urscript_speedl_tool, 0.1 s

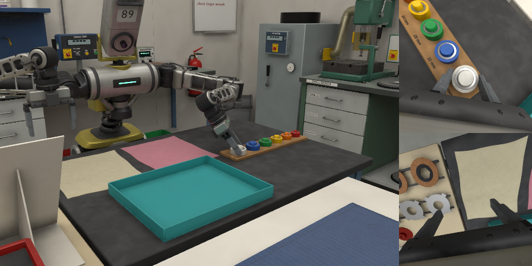R -441 308 1029, 0 100 0, 80 0 61, 110. L 141 442 1221, 57 82 -8, -14 0 -99, 57. Base. Camera 473, 0 30 95, 100 0 0

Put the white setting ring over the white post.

speedl(in_tool([0.000, 0.000, 0.000, 0.00, 0.00, 0.00]), a=5) # right
rq_move(0) # right
speedl(in_tool([0.000, 0.000, 0.000, 0.00, 0.00, 0.00]), a=5) # left
rq_move(89) # left
set_base([0.000, 0.000, 0.00])
